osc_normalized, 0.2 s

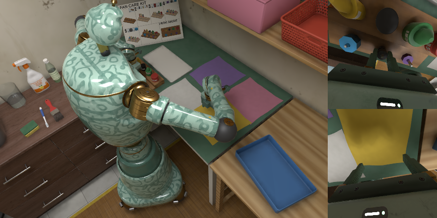R 390 -242 122, 0 0 -100, 0 -100 0, 110. L 272 341 44, 1 0 -100, 12 -99 0, 27. Base. Camera -168 -847 1237, 27 56 -79, 80 -59 -14

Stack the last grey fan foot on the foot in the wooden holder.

[0.000, 0.000, 0.000, 0.000, 0.000, 0.000, -1.00, 0.000, 0.000, 0.000, 0.000, 0.000, 0.000, 0.24, 0.000, 0.000, 0.000]
